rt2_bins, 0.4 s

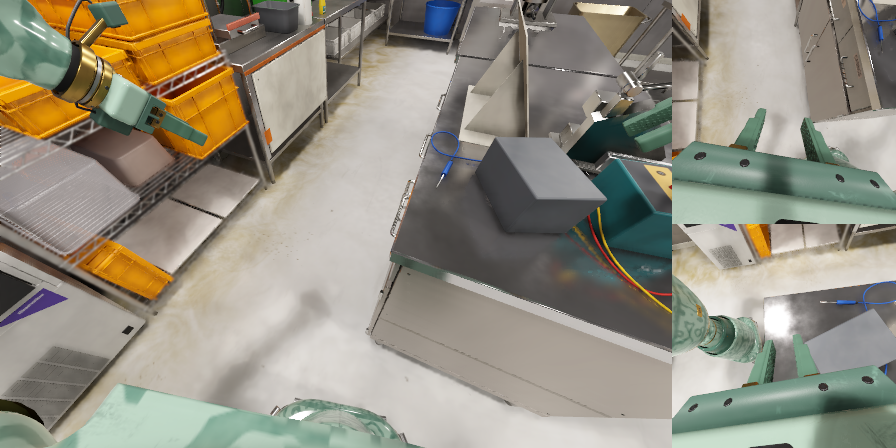R 501 -314 266, 7 59 -80, 99 -13 0, 26. L 512 326 197, 52 -30 -80, -50 -87 0, 50. Base. Camera 177 12 426, 61 10 -79, 16 -99 0

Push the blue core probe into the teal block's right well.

0 128 128 128 128 128 128 196 128 128 128 128 128 128 140 141 191 88
